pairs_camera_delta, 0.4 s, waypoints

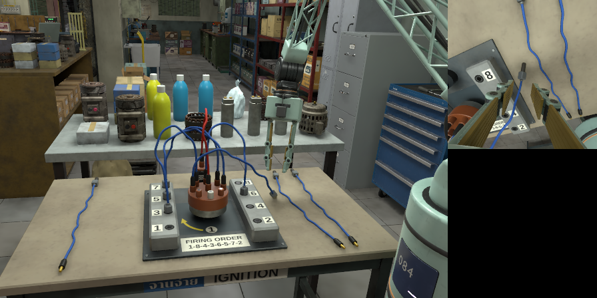R 191 57 1324, -11 99 6, 94 13 -30, 44. Base. Camera 655, 3 -94 -35

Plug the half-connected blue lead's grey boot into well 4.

position x=+1 y=+26 z=+7 rotation rx=-0.2 ry=+0.6 rz=+2.0 | base forward=+0 left=+0 turn_left=+0.0
